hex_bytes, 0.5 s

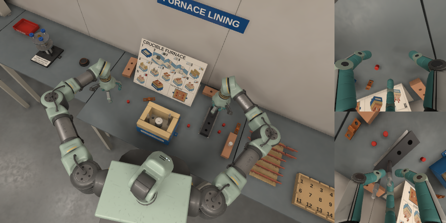R 336 1027 543, -1 100 0, -98 -1 18, 26, tips 0 -21 146, 18 10 146, -18 11 146. L -277 1072 655, 0 100 1, -90 0 43, 94, tips 0 55 147, 48 -28 147, -48 -27 147. Base. Camera 1953, 5 89 45, 100 -6 0

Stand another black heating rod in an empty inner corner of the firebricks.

800800800800800800E2E8008508077CC7E37FF8357E6801800800800800800800558800800800800800800800800800800800800
